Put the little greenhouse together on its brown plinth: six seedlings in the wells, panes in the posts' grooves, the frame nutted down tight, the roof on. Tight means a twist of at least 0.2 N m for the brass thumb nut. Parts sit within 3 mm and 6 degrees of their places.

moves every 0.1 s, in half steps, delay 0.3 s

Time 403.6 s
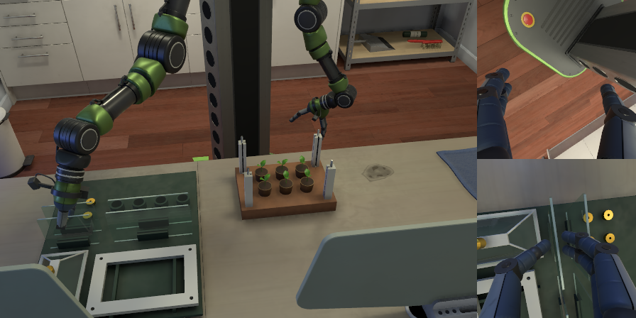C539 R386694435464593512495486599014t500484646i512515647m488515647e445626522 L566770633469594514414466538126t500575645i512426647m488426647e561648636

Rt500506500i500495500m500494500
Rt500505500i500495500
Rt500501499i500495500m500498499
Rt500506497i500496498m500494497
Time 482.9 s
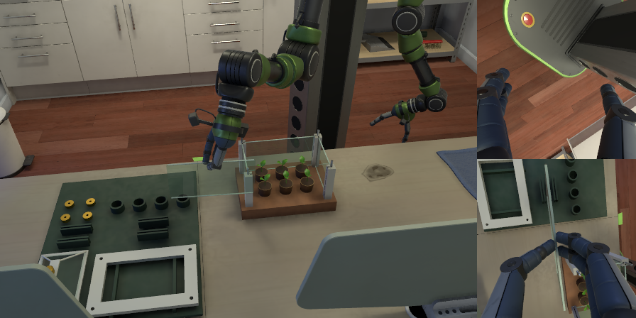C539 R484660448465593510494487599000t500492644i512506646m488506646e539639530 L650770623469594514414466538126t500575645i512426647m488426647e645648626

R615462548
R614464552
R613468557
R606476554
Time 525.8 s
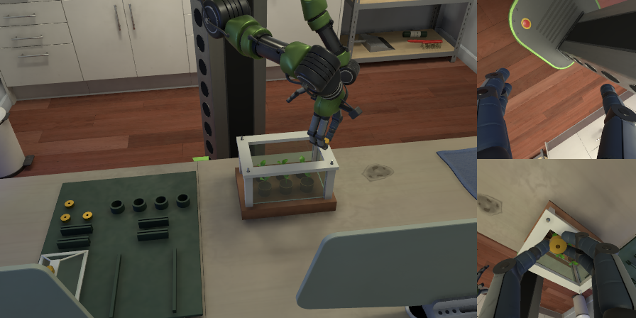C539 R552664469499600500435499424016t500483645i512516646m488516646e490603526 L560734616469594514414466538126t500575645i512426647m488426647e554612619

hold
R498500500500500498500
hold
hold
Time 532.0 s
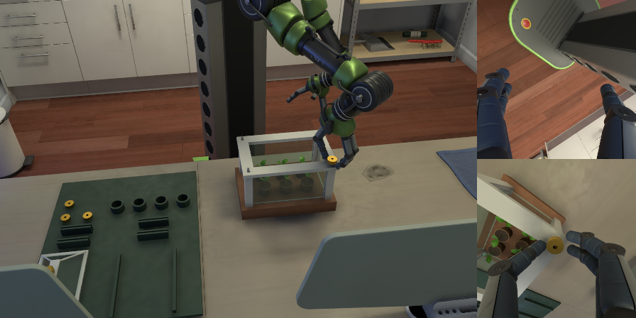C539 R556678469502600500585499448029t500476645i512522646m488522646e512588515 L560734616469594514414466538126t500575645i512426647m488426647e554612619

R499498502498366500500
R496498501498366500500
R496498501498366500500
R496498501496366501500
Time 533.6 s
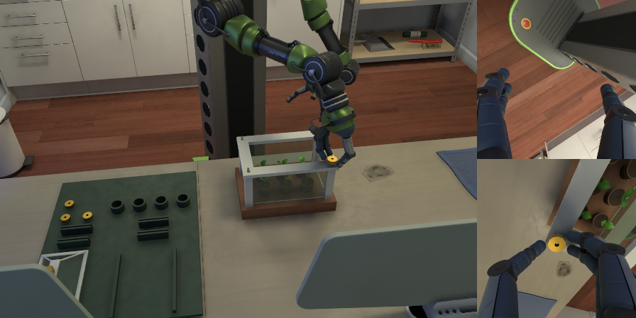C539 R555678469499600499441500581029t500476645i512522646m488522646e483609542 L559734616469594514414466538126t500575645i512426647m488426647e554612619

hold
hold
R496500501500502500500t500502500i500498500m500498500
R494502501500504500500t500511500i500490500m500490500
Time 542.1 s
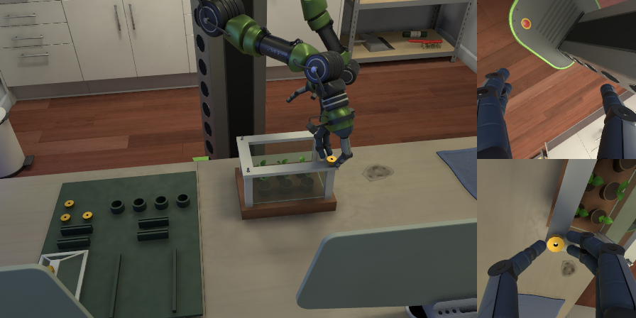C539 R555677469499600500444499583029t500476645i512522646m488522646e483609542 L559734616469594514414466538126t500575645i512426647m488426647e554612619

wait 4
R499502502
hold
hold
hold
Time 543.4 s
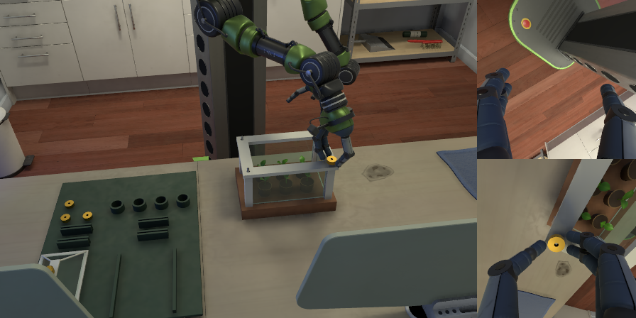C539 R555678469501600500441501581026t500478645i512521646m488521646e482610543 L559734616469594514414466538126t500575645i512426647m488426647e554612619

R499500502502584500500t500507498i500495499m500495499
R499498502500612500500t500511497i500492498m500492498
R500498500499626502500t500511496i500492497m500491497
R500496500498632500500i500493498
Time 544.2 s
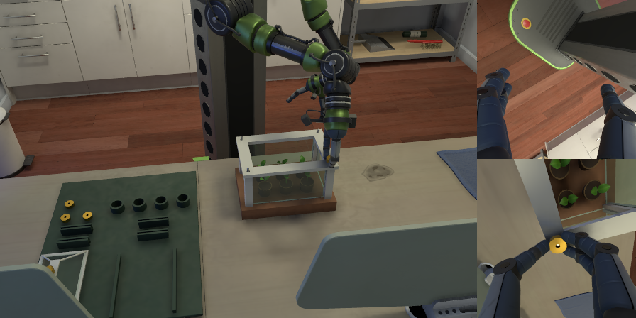C539 R554678469501600501527499596015t500483645i512515646m488516646e493606537 L560734616469594514414466538126t500575645i512426647m488426647e554612619

R498496500502634501500
R498496500502634501500
R496496501502634501500
R498496500502634501500
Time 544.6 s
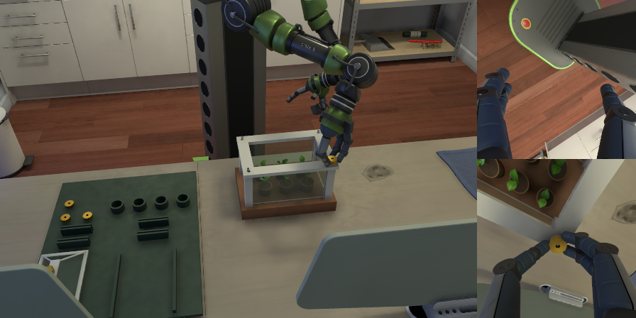C539 R555679469501600499588499548015t500483645i512515646m488516646e505598528 L560734616469594514414466538126t500575645i512426647m488426647e554612619

R496496501502634500500
R497496503502634500500
R497496503504634499500
R499496502503636497500
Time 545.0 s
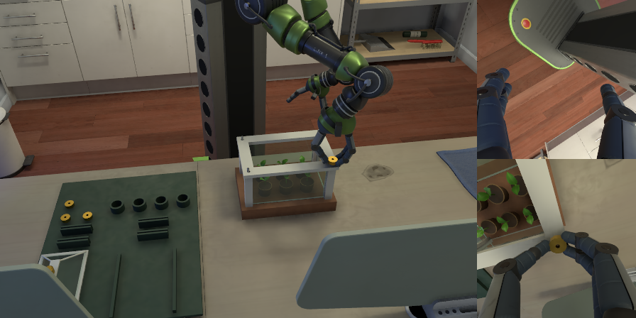C539 R555679469500600499596499472015t500483645i512515646m488516646e512589517 L560734616469594514414466538126t500575645i512426647m488426647e554612619

R499496502503636497500
R499496502501636498500
R499496502501634498500
R499496502501634496500
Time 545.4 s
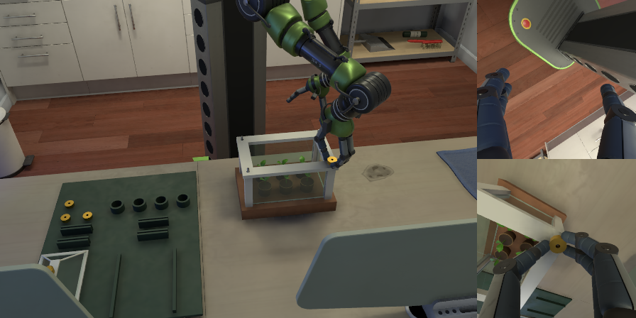C539 R555679469499600499548499412015t500483645i512515646m488516646e508589512 L560734616469594514414466538126t500575645i512426647m488426647e554612619

R500496502501634496500
R499496502501636496500
R499496502501636496500
R499496504501636496500
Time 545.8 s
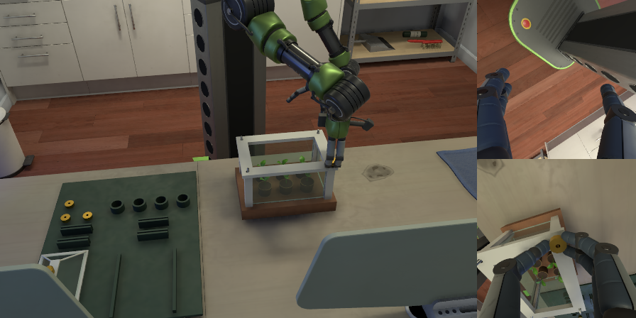C539 R554678468498600499471498404015t500483645i512515646m488516646e497598518 L559734616469594514414466538126t500575645i512426647m488426647e554612619

R499496504499636496500
R499498502499636496500
R499498502497634497500
R498496500497630497500
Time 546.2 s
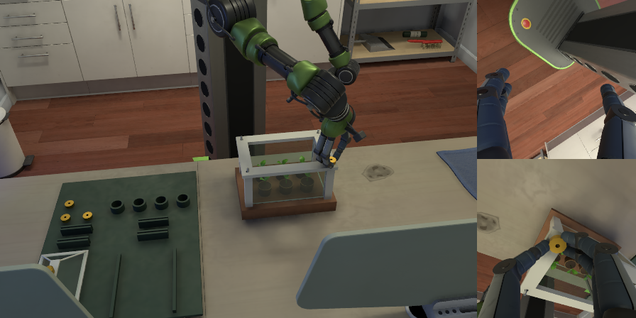C539 R554678469498600500412498453015t500483645i512515646m488515646e488605530 L560734616469594514414466538126t500575645i512426647m488426647e554612619

R500496502497624497500
R500496500495600495500
R502496500495560495500
hold
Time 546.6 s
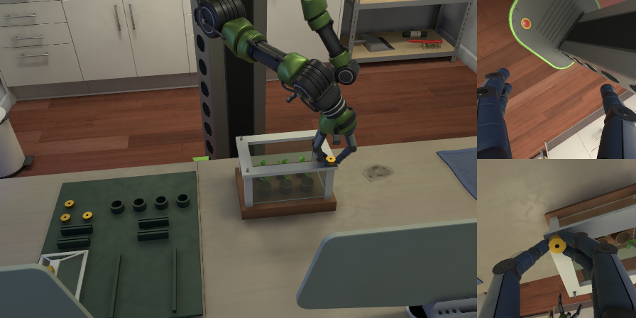C539 R554678469498600501404498529015t500483645i512514646m488515646e483609539 L560734616469594514414466538126t500575645i512426647m488426647e554612619

hold
hold
hold
hold
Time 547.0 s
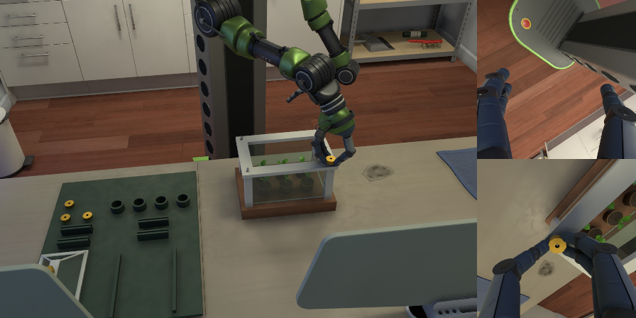C539 R554678469500600500420500560015t500483645i512515646m488515646e482610542 L559734616469594514414466538126t500575645i512426647m488426647e554612619

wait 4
R498494500500496500500t500505498i500497498m500497499
R498494500500488500500t500499500i500499500m500499500
R498494500500456500500t500498500i500501500m500501500
R499496502500422500500t500497500i500503500m500503500
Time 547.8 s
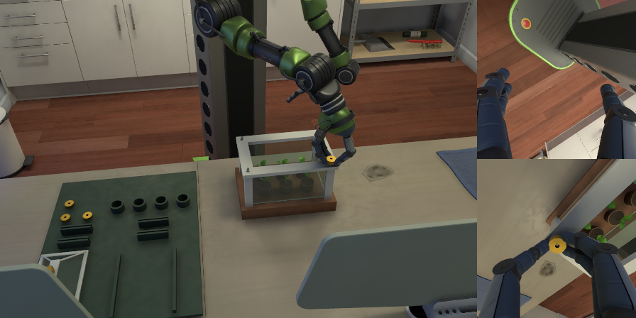C539 R555678469500600500420500560015t500483645i512515646m488515646e482610542 L559734616469594514414466538126t500575645i512426647m488426647e554612619

R499496502500392500500t500497500i500504500m500504500
R500496502500376500500m500504500
R500496500501368498500t500498500
R502496500501366498500t500499500i500503500m500502500
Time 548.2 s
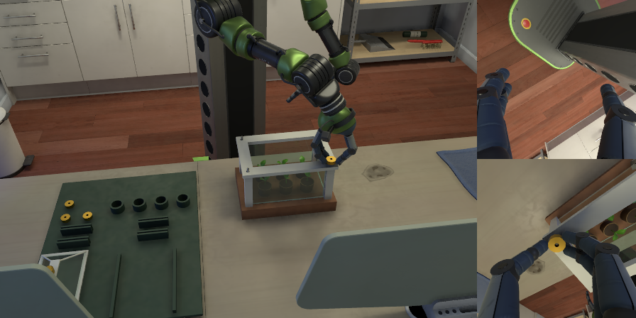C539 R554678469499600500404499526022t500479645i512518646m488518646e483609539 L559734616469594514414466538126t500575645i512426647m488426647e554612619

R500496500501366498500m500502500
R500498502502366500500
R499498502502366500500t500499500i500502500
R499498502500364502500i500501500m500501500
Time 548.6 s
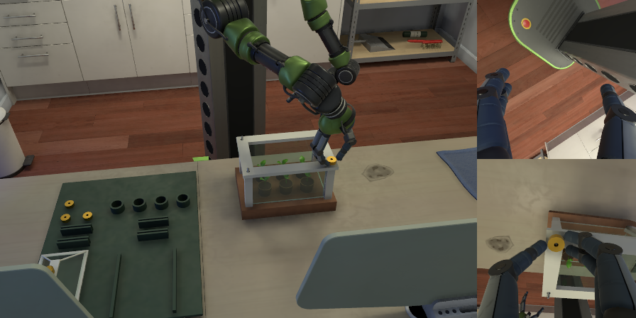C539 R555678469500600499413500451026t500477645i512521646m488521646e488605529 L559734616469594514414466538126t500575645i512426647m488426647e554612619

R499498502500364502500
R499496502500366502500
R499496502500366502500
R499496504500366502500
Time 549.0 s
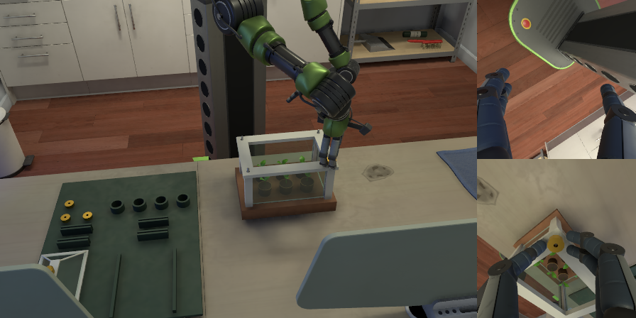C539 R555678468501600499474499403029t500477645i512522647m488522646e498597517 L559734616469594514414466538126t500575645i512426647m488426647e554612619

R499498504501366504500
R497498505501366504500
R497498503499364502500
R497498503499364502500
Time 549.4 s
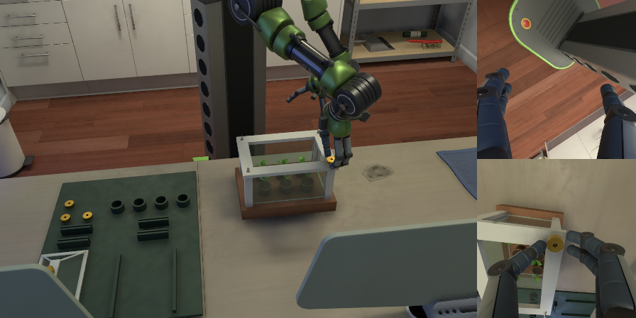C539 R555678468502600500551499414029t500476645i512522647m488522646e508589513 L559734616469594514414466538126t500575645i512426647m488426647e554612619

R497498503499364502500
R497498503499366502500
R497498503496366501500
R496498501496366501500
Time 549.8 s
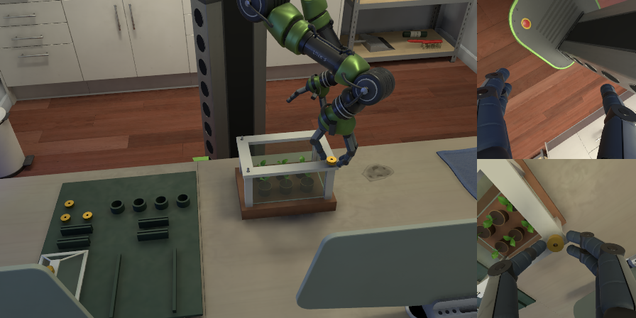C539 R555677469501600501597499476029t500476645i512522647m488522646e511591518 L560734616469594514414466538126t500575645i512426647m488426647e554612619

R496498501496366501500
R496498501498364500500
R497500503498364500500
R498498500498364499500
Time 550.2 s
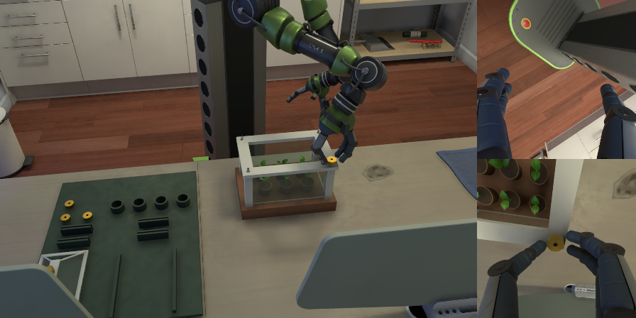C539 R555677469501600501585499552029t500476645i512522646m488522646e503600529 L559734616469594514414466538126t500575645i512426647m488426647e554612619

R498498500498366499500
R498498500497366497500
R498498500497370497500
R498498500497376497500
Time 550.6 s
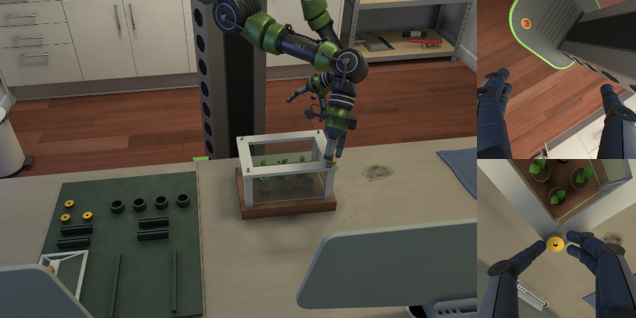C539 R555677469499600502522498598029t500476645i512522647m488522646e492606538 L559734616469594514414466538126t500575645i512426647m488426647e554612619

R500498498497398497500
R500498498497436497500
R500498498
hold
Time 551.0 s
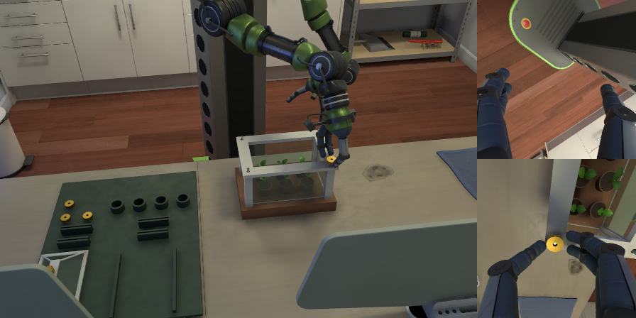C539 R554677469499600501451499587029t500476645i512522647m488522646e484609542 L559734616469594514414466538126t500575645i512426647m488426647e554612619

hold
R499498502500500498500
hold
hold
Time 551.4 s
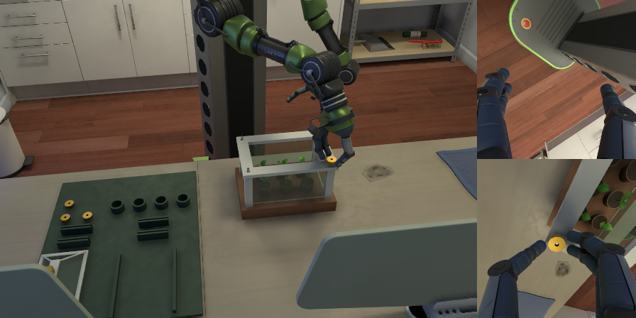C539 R555677469500600500441500580029t500476645i512522647m488522646e483610542 L559734616469594514414466538126t500575645i512426647m488426647e554612619

hold
hold
hold
R499502502
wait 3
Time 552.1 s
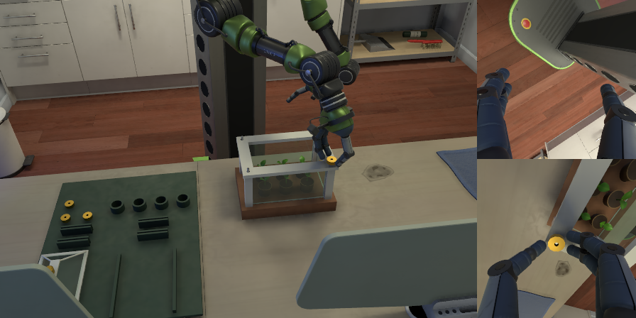C539 R555677469500600500441500581029t500476645i512522646m488522646e482610543 L559734616469594514414466538126t500575645i512426647m488426647e554612619

R500502500500502500500t500502500i500497500m500498500
R500504500500504500500t500510500i500490500m500490500
R500502500500510500500t500502500i500498500m500499500
R500500502500520500500t500501500i500498500m500499500
R499500502500550500500t500501500i500499500m500499500
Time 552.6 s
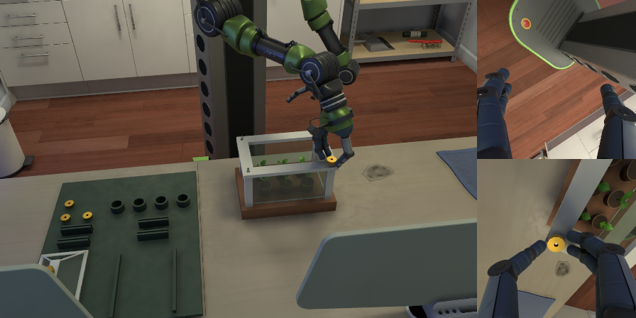C539 R555678469500600500441500581027t500477645i512521647m488521646e483610543 L559734616469594514414466538126t500575645i512426647m488426647e554612619

R499500502500584500500t500506499i500495499m500495499
R498498500500610500500t500510497i500492498m500492498
R500498500500626500500t500511496i500491497m500492498
R502496500498632500500
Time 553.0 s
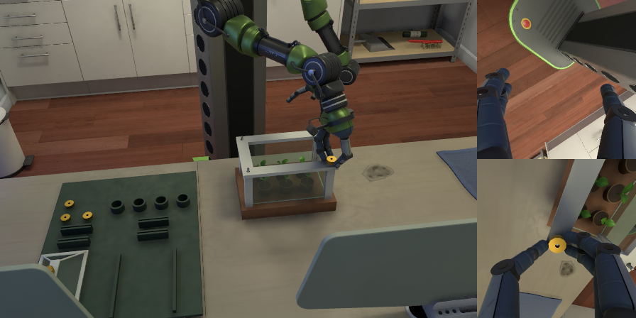C539 R555678469500600500457500590020t500480645i512518647m488518646e484609542 L559734616469594514414466538126t500575645i512426647m488426647e554612619

R500496500498634500500m500492498
R500496500499634502500
R498496500500634502500
R500496500500634502500
